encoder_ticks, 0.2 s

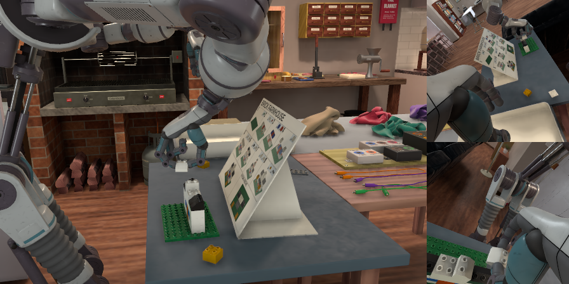R joints 103 69 -116 133 107 -68 -98, 312 -233 903, 1 2 -100, -88 47 0, 14, tips 25 34 133, 27 80 136, 9 56 78. L joints 80 68 -55 109 112 -78 -52, 581 297 1106, 0 0 -100, -1 100 0, 46, tips 21 -25 153, 33 -91 155, 9 -91 154. Torso joints 515. Base. Camera -4 -1130 1224, 40 88 -26, 91 -42 -2
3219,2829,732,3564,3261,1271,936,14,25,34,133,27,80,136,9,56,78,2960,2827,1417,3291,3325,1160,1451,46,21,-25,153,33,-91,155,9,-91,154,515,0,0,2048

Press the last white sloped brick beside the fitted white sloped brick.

3255,2864,714,3558,3260,1174,827,0,26,45,129,28,66,130,9,56,78,2961,2826,1417,3291,3324,1159,1452,46,22,-25,153,33,-91,155,9,-91,154,515,0,0,2048
